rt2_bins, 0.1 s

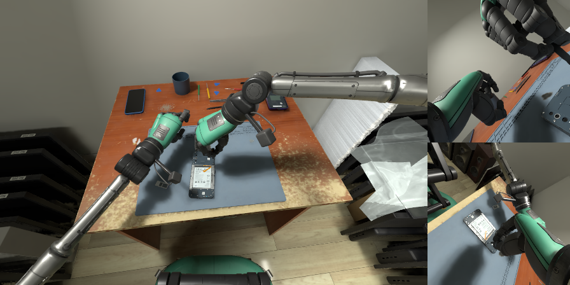R 425 2 844, 10 -5 -99, -23 97 -7, 0, tips 13 38 124, 21 48 122, 4 54 123, -9 33 67, -19 34 62. L 548 95 824, 73 -26 -63, -52 38 -76, 10, tips 17 -29 107, 18 -65 108, 6 -43 74, -10 -40 66, -21 -40 60. Base. Head 0 44. Camera 148 0 1258, 60 0 -80, 0 -100 0

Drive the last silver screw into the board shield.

0 128 129 127 128 127 115 254 128 128 128 128 128 128 128 128 128 128 128 128 128 128 128 128 128 128 128 128 128 228 128 128 128 128 128 128 128 128 128 128 128 128 128 128 128 128 128 128 128 128
